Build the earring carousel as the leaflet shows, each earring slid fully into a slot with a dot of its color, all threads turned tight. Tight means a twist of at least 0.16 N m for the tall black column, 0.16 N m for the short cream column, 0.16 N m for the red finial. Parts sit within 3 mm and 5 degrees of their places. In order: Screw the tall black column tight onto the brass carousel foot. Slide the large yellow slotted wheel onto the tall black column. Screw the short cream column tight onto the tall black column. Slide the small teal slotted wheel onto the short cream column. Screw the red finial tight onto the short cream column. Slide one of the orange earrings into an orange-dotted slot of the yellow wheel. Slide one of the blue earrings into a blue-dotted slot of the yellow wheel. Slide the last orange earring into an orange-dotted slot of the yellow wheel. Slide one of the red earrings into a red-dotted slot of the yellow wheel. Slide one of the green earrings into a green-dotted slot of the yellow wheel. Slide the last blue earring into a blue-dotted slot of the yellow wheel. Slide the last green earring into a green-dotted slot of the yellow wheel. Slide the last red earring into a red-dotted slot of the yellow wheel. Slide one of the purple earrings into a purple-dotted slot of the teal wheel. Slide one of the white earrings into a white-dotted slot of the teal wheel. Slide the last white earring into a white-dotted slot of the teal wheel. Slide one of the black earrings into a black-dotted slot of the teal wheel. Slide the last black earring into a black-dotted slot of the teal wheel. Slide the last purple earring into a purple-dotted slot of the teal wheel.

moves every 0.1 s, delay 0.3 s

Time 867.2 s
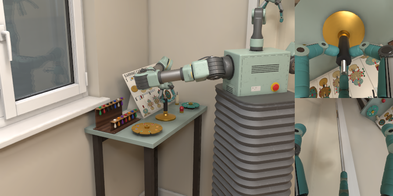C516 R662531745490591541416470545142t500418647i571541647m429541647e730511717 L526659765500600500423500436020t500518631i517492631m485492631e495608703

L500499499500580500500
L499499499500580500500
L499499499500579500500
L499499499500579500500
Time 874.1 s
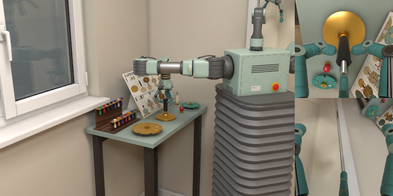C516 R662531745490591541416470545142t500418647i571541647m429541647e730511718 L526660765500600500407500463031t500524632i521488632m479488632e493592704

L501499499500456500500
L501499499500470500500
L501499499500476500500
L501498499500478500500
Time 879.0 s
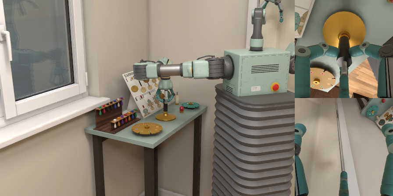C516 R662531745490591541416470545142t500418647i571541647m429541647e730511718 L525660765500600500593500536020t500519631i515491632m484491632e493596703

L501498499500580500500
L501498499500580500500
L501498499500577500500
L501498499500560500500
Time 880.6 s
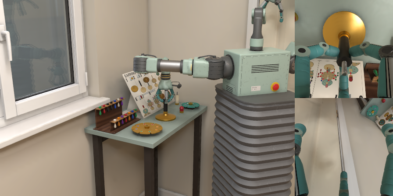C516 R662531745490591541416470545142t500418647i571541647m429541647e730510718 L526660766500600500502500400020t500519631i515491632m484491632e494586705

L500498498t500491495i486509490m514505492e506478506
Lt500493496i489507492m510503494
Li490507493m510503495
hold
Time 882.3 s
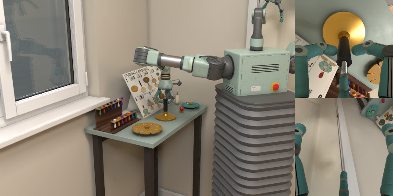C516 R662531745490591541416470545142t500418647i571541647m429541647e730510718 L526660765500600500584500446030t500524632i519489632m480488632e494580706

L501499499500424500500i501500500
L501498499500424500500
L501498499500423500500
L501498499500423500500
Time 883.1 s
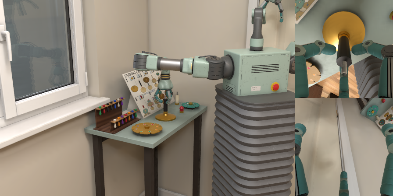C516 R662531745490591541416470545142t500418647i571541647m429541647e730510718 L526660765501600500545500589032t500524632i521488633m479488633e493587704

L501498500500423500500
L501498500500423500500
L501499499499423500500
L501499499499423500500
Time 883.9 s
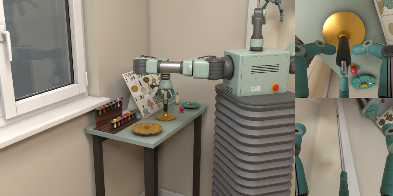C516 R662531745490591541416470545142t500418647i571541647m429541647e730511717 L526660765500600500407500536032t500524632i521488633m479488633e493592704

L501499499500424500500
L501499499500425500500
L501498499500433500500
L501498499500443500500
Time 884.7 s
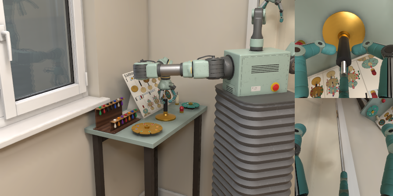C516 R662531745490591541416470545142t500418647i571541647m429541647e730511718 L526660765500600500463500407032t500524632i521488633m479488633e493598703

L500499499500477500500e509546501
L500499498500478500500e511543503
L501499499500479500500e511538503
L501498499500479500500
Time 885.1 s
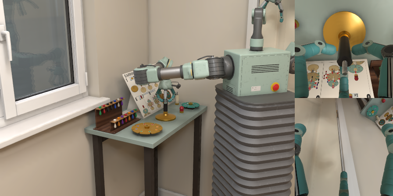C516 R662531745490591541416470545142t500418647i571541647m429541647e730511718 L526660766500600500499500400032t500524632i521488633m479488633e495609703

L501498499500481500500
L501498499500487501500
hold
hold
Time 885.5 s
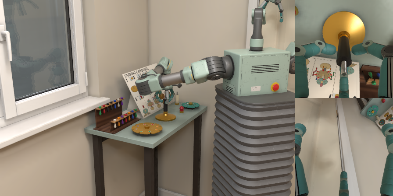C516 R662531745490591541416470545142t500418647i571541647m429541647e730510718 L526660765500600500522500403032t500524632i521488633m479488633e498620704

hold
L501499500500500500500
hold
hold
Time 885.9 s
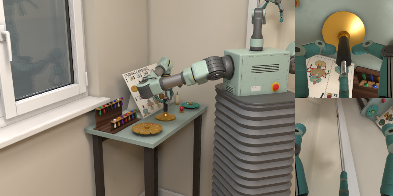C516 R662531745490591541416470545142t500418647i571541647m429541647e730510718 L526660765500600500531500405032t500524632i521488633m479488633e499621704

L501498499500501500500t500497500i498501500m502501500
L501498499500502500500t500495500i491505500m504502500
L501498499500503500500i496502500m504502500
L501499499500505500500t500496500i495502500m504502500
L501499499500509500500t500502500i500500499m504502500
L501499499500518500500t500501499i499501499m501500499
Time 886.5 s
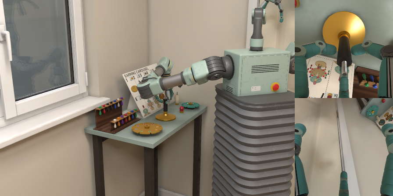C516 R662531745490591541416470545142t500418647i571541647m429541647e730510718 L526660765500600500530500404026t500521633i518490633m481489633e499621704

L501499499500537500500t500496497i493505495m506503496
L501499499500556500500t500491495i487508492m512506492
L501498499500570500500t500490495i486509491m513507491
L501498499501577500500t500493496i490507493m510505493
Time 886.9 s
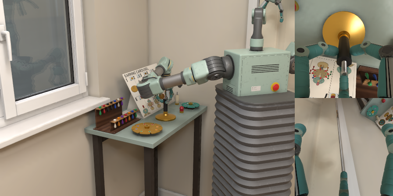C516 R662531745490591541416470545142t500418647i571541647m429541647e730510718 L526660765500600500518500402024t500521632i517490633m483491633e498620704

L501498499501579500500i489507492m511506493
L500498499501580500500t500492495i487508491m512506492
L500498499500579500500t500491495i486509490m514507491
L500498499500579500500t500490494i485509489m514508490
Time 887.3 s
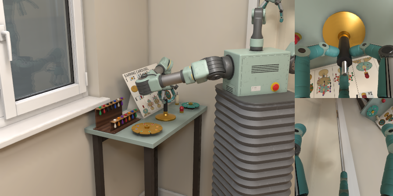C516 R662531745490591541416470545142t500418647i571541647m429541647e730510718 L526660765500600500447500415020t500519632i515491632m484491632e496614703

L500498499500579500500
L500498500500580500500
L500498500500580500500
L500498500500580500500
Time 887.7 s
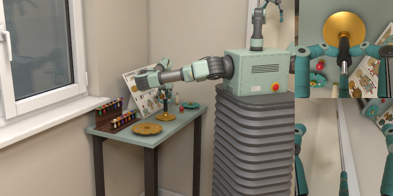C516 R662531745490591541416470545142t500418647i571541647m429541647e730510718 L526661765500600500401500485020t500519631i515490632m484491632e495609703

L501498500501580500500
L501498500501580500500
L501498500501580500500
L501498500500580500500
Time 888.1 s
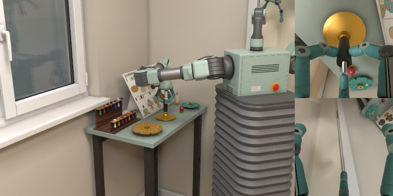C516 R662531745490591541416470545142t500418647i571541647m429541647e730510718 L526661765500600500425500566020t500519631i515490632m484491632e494604703

L501498500500580500500
L501498500500580500500
L501498500500580500500
L502498500500580500500
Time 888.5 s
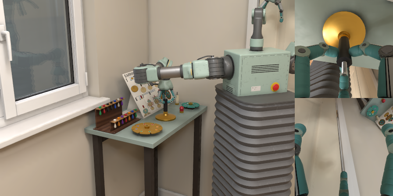C516 R662531745490591541416470545142t500418647i571541647m429541647e730510718 L526661765500600500502500600020t500519631i515490632m484491632e494600703

L502498500500580500500
L502498500500580500500i486510489m515507490
L502498499500580500500
L502498499500580500500
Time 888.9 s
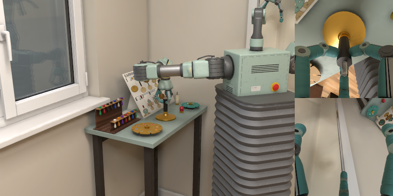C516 R662531745490591541416470545142t500418647i571541647m429541647e730510718 L525661765500600500578500563020t500519631i514490632m484491632e493597703

L502498499500580500500
L502498499500580500500
L502498499500580500500
L501498499500576500500
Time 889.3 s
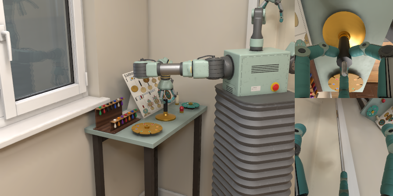C516 R662531745490591541416470545142t500418647i571541647m429541647e730511718 L526661765500600500598500481020t500519631i515490632m484491632e493594704

L501498499500559500500
L501498499500540500500
L501498499500524500500
L501498499500517500500
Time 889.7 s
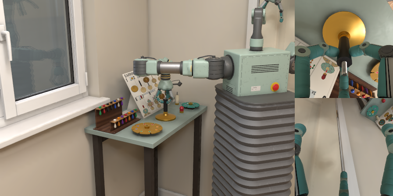C516 R662531745490591541416470545142t500418647i571541647m429541647e730511718 L526661765500600500550500413020t500519631i515491632m484491632e493591704

L501498499500514500500
L501498499500513500500
L501498499500513500500
L501498499500513500500e501493502
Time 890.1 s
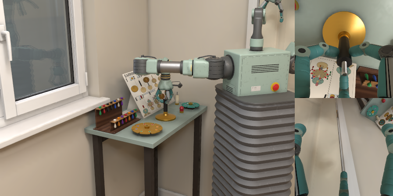C516 R662531745490591541416470545142t500418647i571541647m429541647e730510718 L526661765500600500522500402020t500519631i515491632m484491632e493591704

Re500499503 L502498499500514500500e502481506
L502498499500514500500e504464508
L503499500500514500500e509450515
L501498499500512500500e511446514
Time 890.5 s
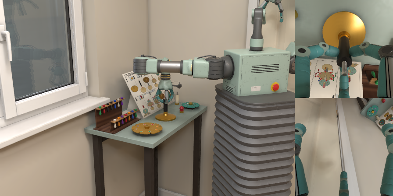C516 R662531745490591541416470545142t500418647i571541647m429541647e730510718 L526661765500600500507500400020t500519631i515491632m484491632e493589704

hold
L500498498
hold
hold
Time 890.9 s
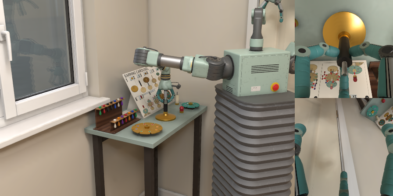C516 R662531744490591541416470545142t500418647i571541647m429541647e730511718 L526661766500600500492500400020t500519631i515491632m484491632e496574708

hold
Lt500491495i487509491m513505492
L501498499500496501500t500496498i494504497m506502497
L500498499500477501500t500501500i500500501m499500500e498508499
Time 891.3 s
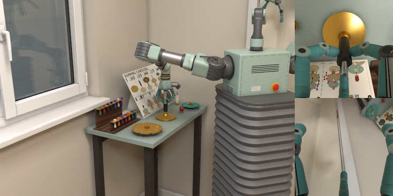C516 R663531745490591541416470545142t500418647i571541647m429541647e730511718 L526661765500600500491500400020t500519631i515491632m484491632e496573708

L500498499500454501500t500502500i501499500m498499500e496516497
L500498499500436500500t500503500i502498500m497499500
L500499499500427500500t500504500i503498499m497499500
L500499499501425500500
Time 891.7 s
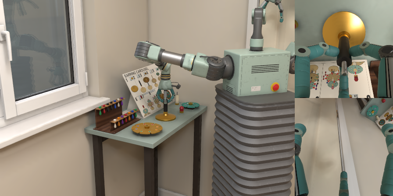C516 R662531745490591541416470545142t500418647i571541647m429541647e730511718 L526661765500600500502500400022t500520632i516490633m483490632e496574708

L501499499500424500500t500501500m498499500
L501498499500423500500t500501500i502499500
L501498499500423500500i502499500m499499500
L501498499500423500500
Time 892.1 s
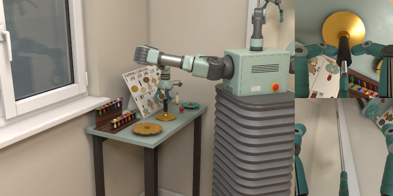C516 R662531745490591541416470545142t500418647i571541647m429541647e730511718 L525661765500600500571500430029t500524632i518489632m480489632e495579706

L501499499500424501500
L501499499500424500500i501500500
L501499499500423500500t500500501
L501498499500423500500
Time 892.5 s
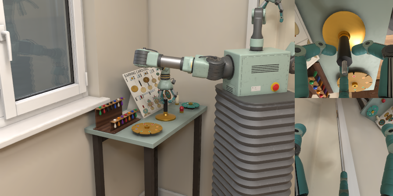C516 R662531745490591541416470545142t500418647i571541647m429541647e730511718 L525661765500600500600500506032t500524632i520488632m479488632e494582705

L501498499500423500500
L501498499500424501500
L501499499500424501500e500507501
L502499500500424501500
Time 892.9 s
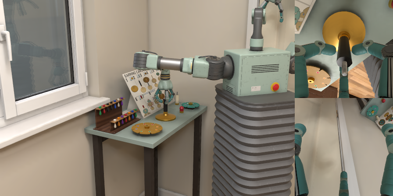C516 R662531745490591541416470545142t500418647i571541647m429541647e730511718 L525661765501600500563500578032t500524633i521488632m479488632e494586705

L501499500500423500500
L502498500500423500500
L501498499500423500500
L501498499500423500500
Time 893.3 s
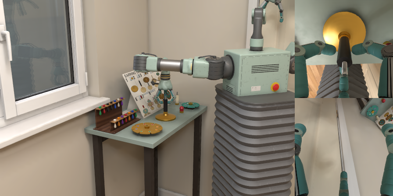C516 R662531745490591541416470545142t500418647i571541647m429541647e730510718 L525661765500600500485500599032t500524633i521488632m479488632e493588704

L501499499500423500500e500506501
L501499499500423500500
L501499499500424500500
L501498499500424500500
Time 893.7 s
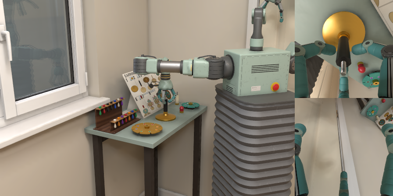C516 R662531745490591541416470545142t500418647i571541647m429541647e730510718 L526661765500600500416500555032t500524633i521488632m479488632e493591704

L501498499500424500500
L501499499500423500500
L501499499500425500500
L501499499500433500500
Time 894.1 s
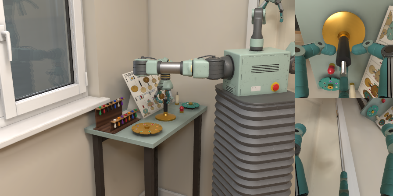C516 R662531745490591541416470545142t500418647i571541647m429541647e730511718 L526661765500600500403500475032t500524633i521488632m479488632e493594703

L501498500500442500500
L501498500500450500500
L501498500500458501500e503522502
L501498500500467501500e505534502
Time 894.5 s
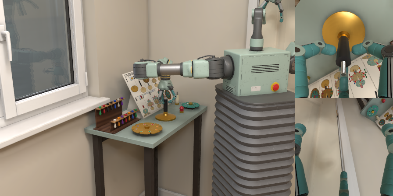C516 R662531745490591541416470545142t500418647i571541647m429541647e730511718 L526661765500600500450500413032t500524633i521488632m479488632e493597703

L501499499500474500500e508545502
L501499499500478500500e509546501
L501499498500478500500e510543501
L501499499500479500500e511538503
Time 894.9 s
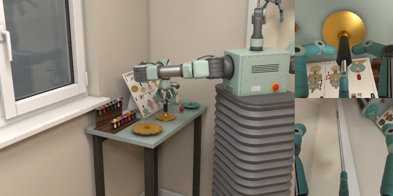C516 R662531745490591541416470545142t500418647i571541647m429541647e730510718 L526660766499600500493500400032t500524633i521488632m479488632e494605703

L501499499500479500500
L501499499500482500500
L501498499500487500500
hold
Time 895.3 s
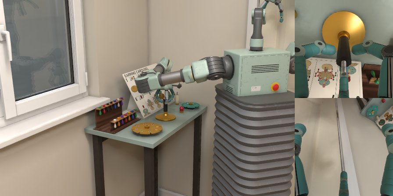C516 R662531745490591541416470545142t500418647i571541647m429541647e730511718 L526661765500600500517500401032t500524633i521488632m479488632e497618703

hold
hold
hold
L501499500500501500500t500495500i495503500m504502500
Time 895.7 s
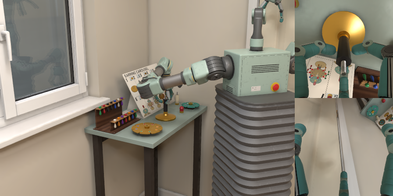C516 R662531745490591541416470545142t500418647i571541647m429541647e730511718 L525661765500600500530499405032t500524633i521488632m479488632e499622704

L501499500500503500500i492505500
Lt500495500i496503500m504502500
L501498499500505500500t500496500i496503500m504502500
L501498499500509501500t500502499i501500499m504502500
L500499499501518500500t500499498i496502498m503502498
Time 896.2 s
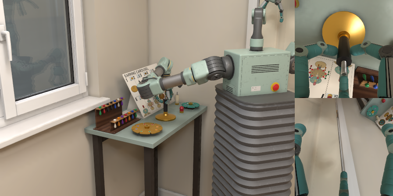C516 R662531745490591541416470545142t500418647i571541647m429541647e730511718 L526661765500600499528499404023t500520633i517490633m483490632e499622704

L501499499501535500500t500494495i490506493m508505494
L501499499500553500500t500491495i487508492m510505492
L501499499500566500500
L501499499500573500500t500493497i490508493m510504494
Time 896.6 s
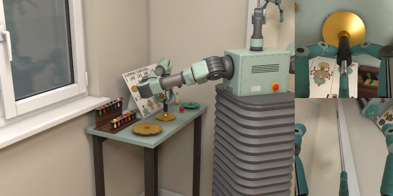C516 R662531745490591541416470545142t500418647i571541647m429541647e730511718 L525661765500600500512500401022t500520632i516490633m484492632e498620704

L501499499500575500500i489509492m511504493
L500499499500575500500t500492496i487509491m512505492
L500499499500575500500t500491495i486510490m514506491
L500500499500575500500t500490494i485511488m515506490
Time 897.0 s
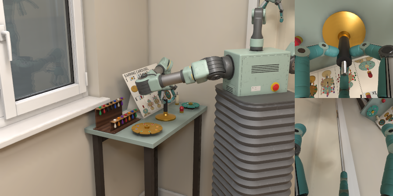C516 R663531745490591541416470545142t500418647i571541647m429541647e730511718 L526661765500600500442500419020t500519632i515490632m484492631e496615703

L500500499501575500500
L500500499501575500500
L500500499501575500500
L500500499500575500500
